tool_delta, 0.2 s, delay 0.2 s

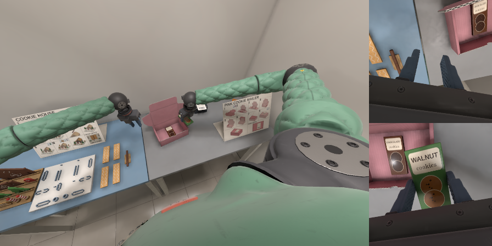R 10 665 591, -13 98 17, 79 0 61, 55. L -304 613 487, 12 99 7, 99 -12 -4, 38. Base. Head -29 50. Camera 828, 0 77 63, 100 0 0

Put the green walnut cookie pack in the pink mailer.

R533419544497500515497 L500500500 B500500500
